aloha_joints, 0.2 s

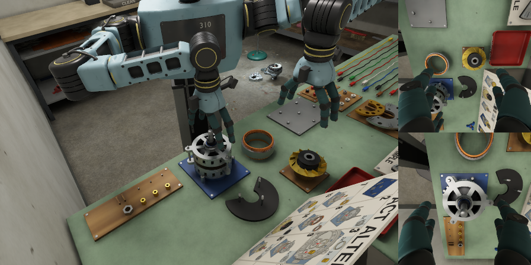R joints 91 19 -83 105 -87 97 -123, 386 3 163, 0 0 -100, 87 49 0, 112, tips 19 -66 131, 19 65 131, -19 66 131, -19 -66 131. L joints 127 59 -113 114 -70 91 80, 423 241 220, 0 0 -100, 87 49 0, 110, tips 19 63 131, 19 -63 131, -19 -63 131, -19 63 132. Torso joints 698. Base. Camera 917 -51 611, -76 3 -65, 11 99 -9
[2.214, 1.034, -1.974, 1.981, -1.222, 1.594, 1.402, 0.98, 0.019, 0.063, 0.131, 0.019, -0.063, 0.131, -0.019, -0.063, 0.131, -0.019, 0.063, 0.132, 1.596, 0.328, -1.448, 1.839, -1.513, 1.690, -2.141, 1.00, 0.019, -0.066, 0.131, 0.019, 0.065, 0.131, -0.019, 0.066, 0.131, -0.019, -0.066, 0.131, 0.698, 0.000, 0.000, 0.000]

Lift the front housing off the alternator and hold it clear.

[2.215, 1.034, -1.974, 1.982, -1.222, 1.595, 1.402, 0.98, 0.019, 0.064, 0.131, 0.019, -0.064, 0.131, -0.019, -0.064, 0.131, -0.019, 0.063, 0.132, 1.523, 0.339, -1.521, 1.857, -1.605, 1.615, -2.142, 1.00, 0.019, -0.066, 0.131, 0.019, 0.066, 0.132, -0.019, 0.067, 0.131, -0.019, -0.067, 0.131, 0.698, 0.000, 0.000, 0.000]
